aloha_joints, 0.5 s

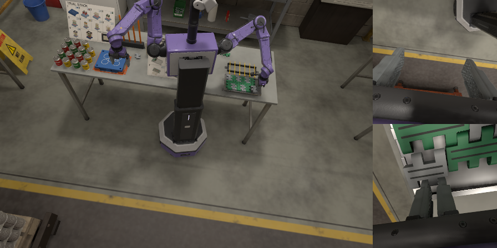R joints 129 53 -89 120 101 -59 -51, -68 -565 68, 0 0 -100, 97 -25 0, 13. L joints 148 -8 -123 136 48 -84 53, -8 472 356, 0 0 -100, -29 -96 0, 94. Torso joints 828. Base. Camera -1177 270 1525, 49 -13 -86, -13 -99 7
[2.588, -0.141, -2.148, 2.366, 0.831, -1.463, 0.929, 1.00, 2.244, 0.932, -1.554, 2.092, 1.761, -1.036, -0.883, 0.14, 0.828, 0.000, 0.000, 0.000]

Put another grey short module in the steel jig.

[2.587, -0.142, -2.148, 2.367, 0.831, -1.463, 0.930, 1.00, 2.246, 0.925, -1.535, 2.113, 1.775, -1.011, -0.907, 0.00, 0.828, 0.000, 0.000, 0.000]
